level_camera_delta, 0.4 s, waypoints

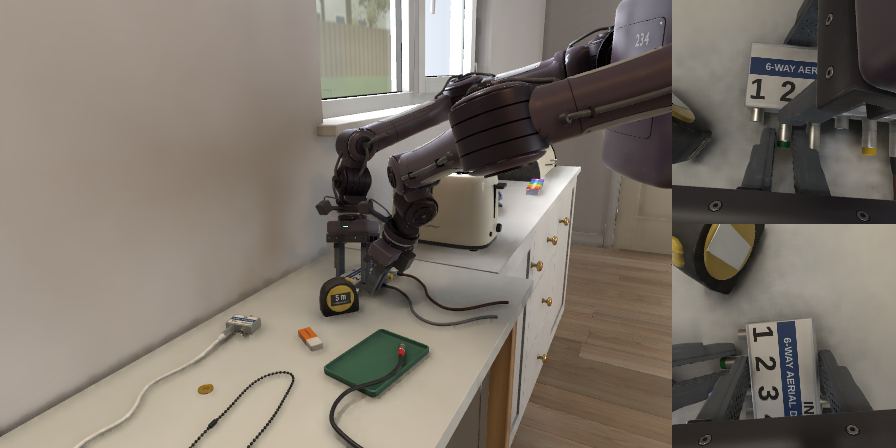R 15 398 931, -5 94 -33, -78 17 60, 56. L 57 402 891, -37 88 29, 61 0 79, 14. Base. Camera 422, -1 29 96, 100 5 0

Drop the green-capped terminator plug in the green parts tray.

R501502500500500500490 L500502500500500500486 B500500500
